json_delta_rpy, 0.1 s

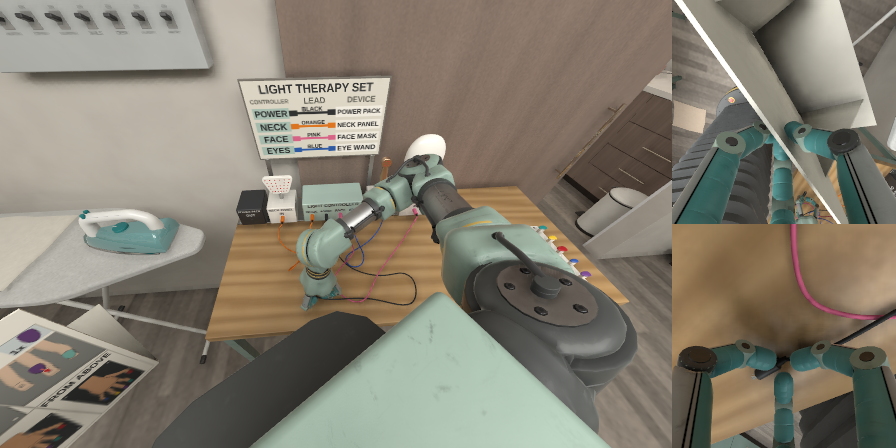R 345 -160 860, 3 6 -100, -99 12 -3, 16, tips 0 -17 132, 13 7 132, -14 8 132. L 345 425 1166, 4 1 -100, 94 34 4, 0, tips 0 9 145, 5 -4 145, -5 -5 145. Base. Head -35 48. Camera 90 -44 1482, 54 -38 -75, -57 -82 0

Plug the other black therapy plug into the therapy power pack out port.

{"right": {"position": {"x": -0.1, "y": 0.2, "z": -3.0}, "rotation": {"roll": 0.0, "pitch": 0.1, "yaw": -0.2}, "grip": 0.09, "thumb": {"thumb_x": 0.0, "thumb_y": 1.4, "thumb_z": -0.3}}, "left": {"grip": 0.21}}
